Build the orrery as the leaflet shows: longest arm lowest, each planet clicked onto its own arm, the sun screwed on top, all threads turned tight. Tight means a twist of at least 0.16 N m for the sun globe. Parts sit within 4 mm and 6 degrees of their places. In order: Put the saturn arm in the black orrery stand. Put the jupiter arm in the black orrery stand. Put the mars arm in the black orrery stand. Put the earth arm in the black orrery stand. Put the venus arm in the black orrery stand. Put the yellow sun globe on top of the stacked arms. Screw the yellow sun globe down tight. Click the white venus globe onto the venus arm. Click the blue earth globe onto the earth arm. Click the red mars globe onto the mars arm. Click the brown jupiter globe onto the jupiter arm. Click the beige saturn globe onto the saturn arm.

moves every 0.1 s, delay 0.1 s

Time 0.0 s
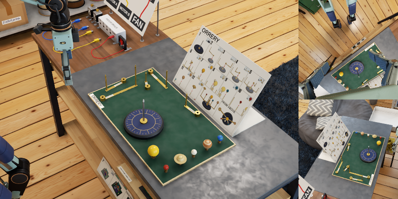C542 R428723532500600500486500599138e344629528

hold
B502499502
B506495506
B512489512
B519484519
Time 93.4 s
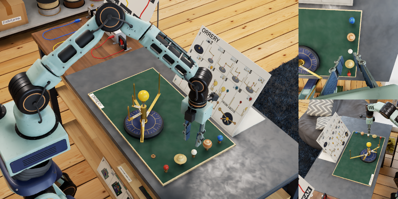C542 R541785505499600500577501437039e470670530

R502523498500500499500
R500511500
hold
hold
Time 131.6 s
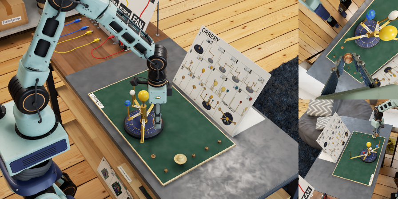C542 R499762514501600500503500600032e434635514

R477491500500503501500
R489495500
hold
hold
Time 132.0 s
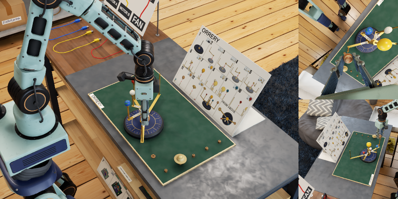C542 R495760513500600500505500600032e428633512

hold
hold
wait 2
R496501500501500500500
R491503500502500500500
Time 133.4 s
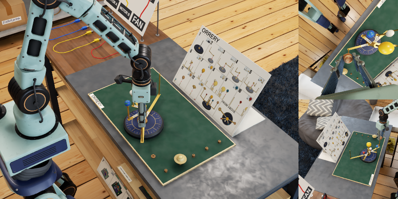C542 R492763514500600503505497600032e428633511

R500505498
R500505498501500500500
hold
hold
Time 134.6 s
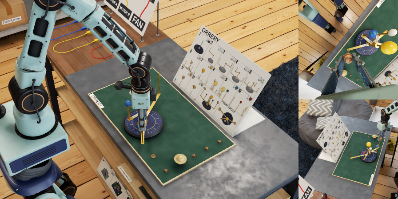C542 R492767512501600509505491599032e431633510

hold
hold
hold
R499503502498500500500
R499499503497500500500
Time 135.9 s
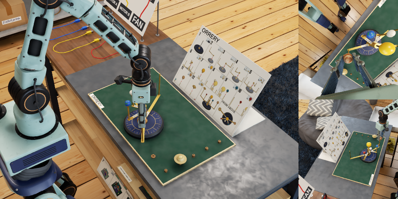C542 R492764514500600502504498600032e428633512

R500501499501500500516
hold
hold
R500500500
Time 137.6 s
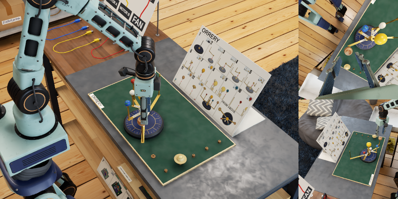C542 R500759510500600502523498597056e429633512

R532532483499513500500
R532533481499513500500
R534533481499513499505
R533533482499512499500
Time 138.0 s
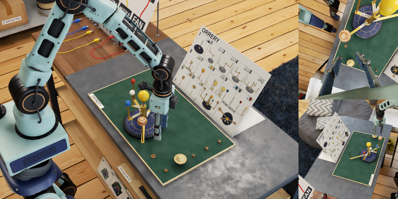C542 R513771503499600501540500592061e448643518

R532533482499512499500
R530532484500512499500
R526529487500511499500
R517524491500507499500
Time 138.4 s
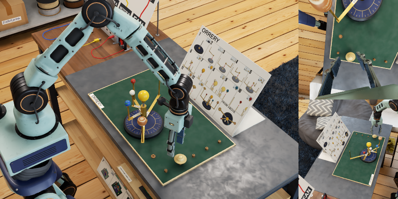C542 R525785496499600500555501583061e464656518

R508518496500502498503
R502509498500500498500
R500503500
hold
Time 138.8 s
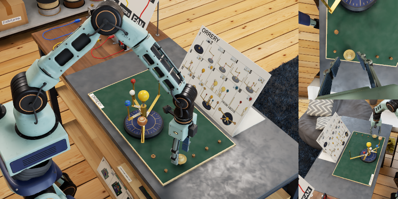C542 R527790495500600500557500582065e467660517

hold
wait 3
R501504501
R501509502
R502512502
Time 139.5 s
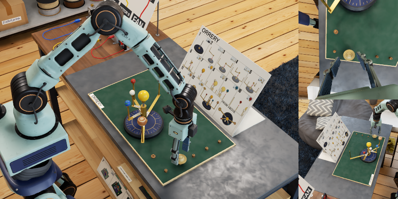C542 R528791495500600500557500582064e468661517

R501512501
R501511500
R500510500
hold
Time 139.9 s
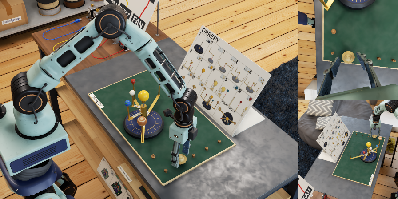C542 R528796496500600500557500582065e471663517

R500502501
hold
R500500500500500500460
R500500500500500500460
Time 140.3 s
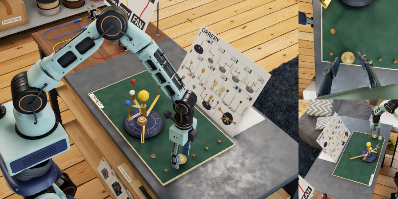C542 R528797496500600500557500582064e471664517

R500500500500500500460
R500500500500500500460
R500500500500500500460
R500500500500500500490
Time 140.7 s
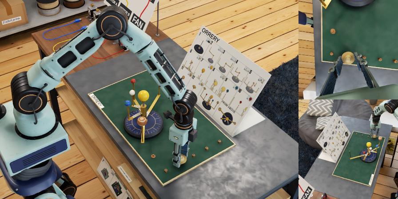C542 R528797496500600500557500582043e471664517

R500500500500500500490
R500500500500500500490
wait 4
R500494500
R500486501
R499476504500499500500
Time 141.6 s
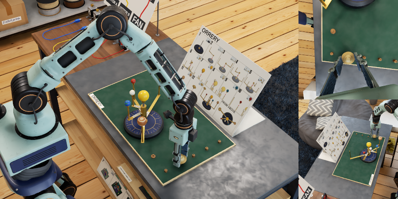C542 R528794496500600500557500582043e469662517

R498471509
R497473524500498501500
R495479540500497501500
R494484548499496500500
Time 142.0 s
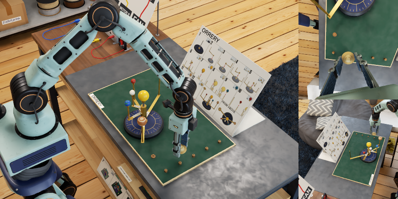C542 R527784503500600501555500584043e462656522

R493486549500497500500
R493486550500497500500
R493486550500497501500
R493486551500497500500
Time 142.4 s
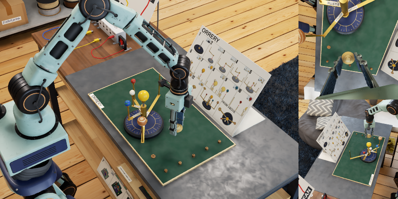C542 R524777525500600499551500586043e454653531

R494486549501497500500
R494486549501497500500
R493487549501497500500
R493487550500497500500e487503519
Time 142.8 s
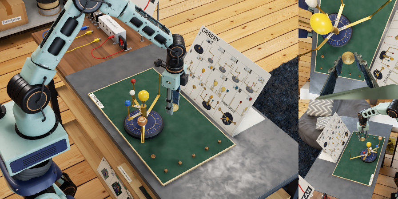C542 R521770549500600500546500589043e448652538

R493486551500497500500e489505520
R493487550500497501500e491505517
R493487549501497500500e492506515
R494488546501497500500
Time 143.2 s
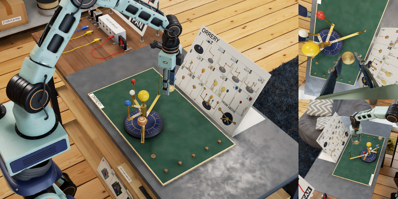C542 R518765568500600499543501590043e444654546

R494488542
R496491532500499500500
R497494522501499500500
R498498511501499500500
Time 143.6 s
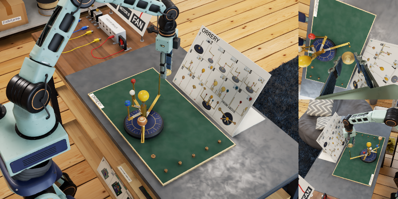C542 R516760585500600499540501592043e442657551

hold
hold
hold
hold
hold
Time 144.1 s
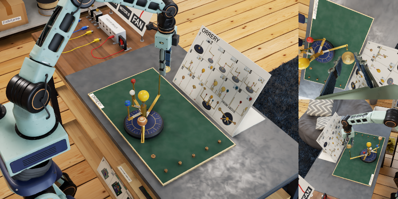C542 R515760586500600500540500592043e442657551

hold
R493501504499500500500
R487503508498500501500
R488504508498500501500
R494504505498500501500
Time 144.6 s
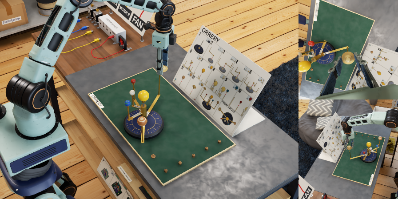C542 R511762588499600498540503592043e440657553

R498503501
R499503500
R499504500
R500505500
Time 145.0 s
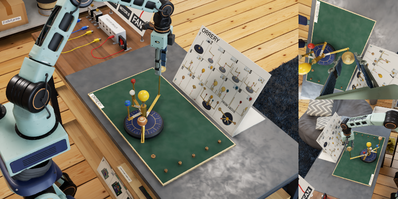C542 R511763589499600497540503592043e440658553

R501506501
R501506501499500500500
R501507502498500501500
R501507502
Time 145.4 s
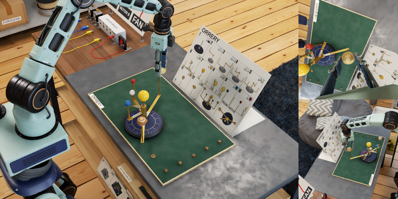C542 R511765589498600495540506592043e441660555

hold
hold
R500505501500500500500
R500507501499500500500
R500508501
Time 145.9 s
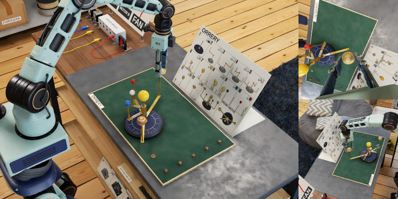C542 R511766589498600495540506592043e442662556

R500509501499500501500
R500510501
R500511501499500501500
hold
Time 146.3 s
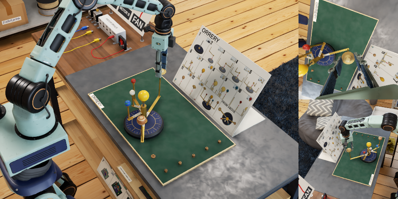C542 R511767590497600493540507592043e443663556

hold
hold
hold
R499504499501500500500
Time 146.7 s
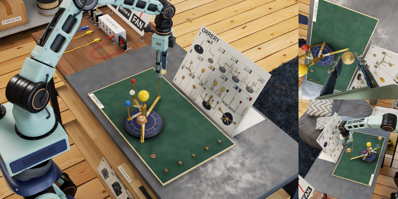C542 R511767590497600493540507592043e443663557

R499500498502500499500
R498497497502500499500
R498495497502500499500
R499494497502500500500
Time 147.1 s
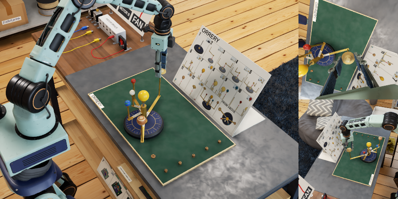C542 R511765589499600496540504592043e441660555

R499493498502500500500
R500495499
hold
hold
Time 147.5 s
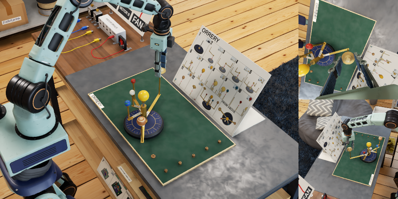C542 R511764588499600498540502592043e440658553

R500500501
R500501501499500500517
R500501501
hold
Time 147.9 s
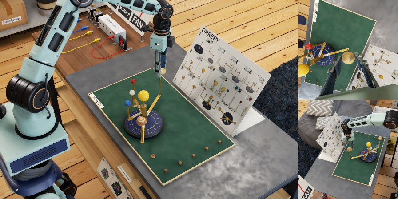C542 R511764589499600498540502592057e440658553

hold
hold
hold
R500493500500498500500
R499485499500496500495
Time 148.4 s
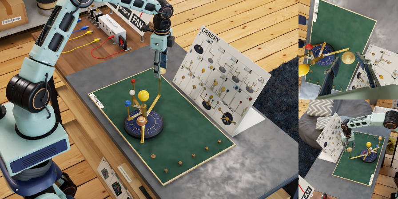C542 R511764588499600497539503592060e440658553

R496480497501491500500
R491482495501485500494
R485488490500483500500
R481495487500483501496
